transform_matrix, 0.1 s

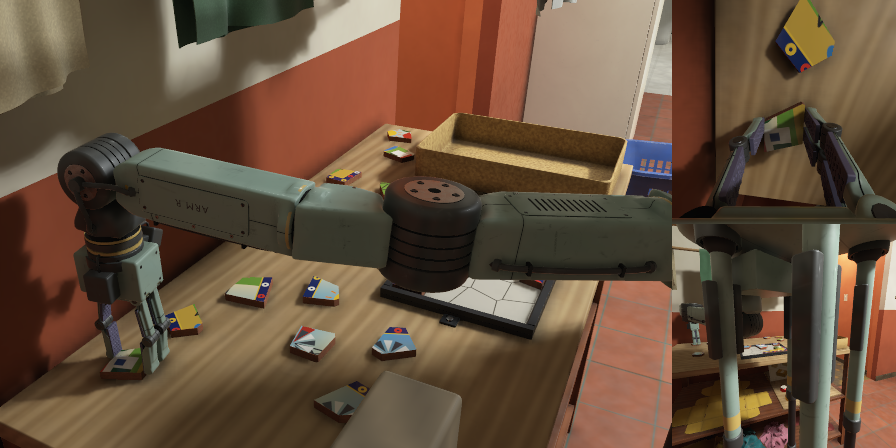R 926 -67 26, 0 0 -100, -94 33 0, 48. Base. Camera 703 617 560, -4 -88 -47, -100 5 0
matrix: -0.332 -0.943 -0.002 0.926 -0.943 0.332 -0.002 -0.067 0.003 0.001 -1.000 0.026; gripper: 0.048
base: 0.000 0.000 0.000

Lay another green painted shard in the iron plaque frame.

matrix: -0.332 -0.943 -0.001 0.920 -0.943 0.332 -0.003 -0.070 0.003 0.000 -1.000 0.042; gripper: 0.042
